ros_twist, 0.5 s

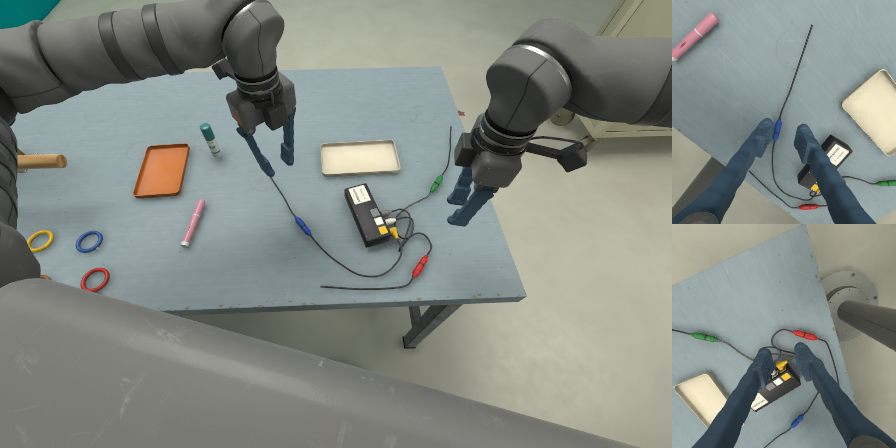R 440 -111 166, 0 0 -100, -100 -9 0, 28. L 468 237 158, 0 0 -100, 81 -58 0, 28. Camera 86 17 612, 51 13 -85, 25 -97 0

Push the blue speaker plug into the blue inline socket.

right_twist: {linear: {x: 0.000, y: 0.000, z: 0.000}, angular: {x: 0.00, y: 0.00, z: 0.00}}
right_gripper: {position: 0.028}
left_twist: {linear: {x: 0.000, y: 0.000, z: 0.002}, angular: {x: 0.00, y: 0.00, z: 0.00}}
left_gripper: {position: 0.028}
